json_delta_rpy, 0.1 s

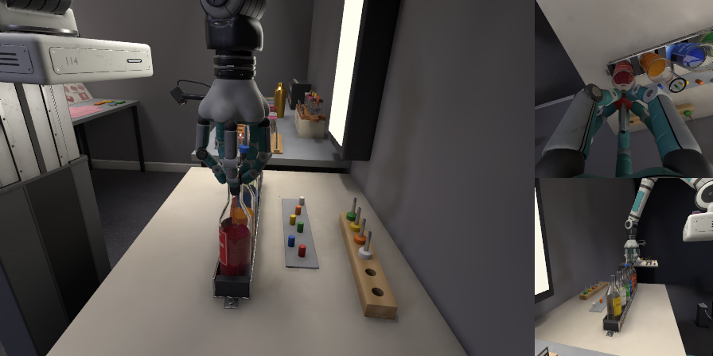R 496 -114 225, 1 0 -100, 88 47 1, 21, tips 0 -20 147, 18 -6 146, 11 14 146, -10 14 146, -18 -6 146. Base. Camera 625 -525 401, -17 91 -39, 98 20 4

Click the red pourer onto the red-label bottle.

{"arm": {"position": {"x": -0.3, "y": -0.4, "z": -2.4}, "grip": 0.03, "ring": {"ring_x": 0.6, "ring_y": 1.0, "ring_z": 0.4}}}
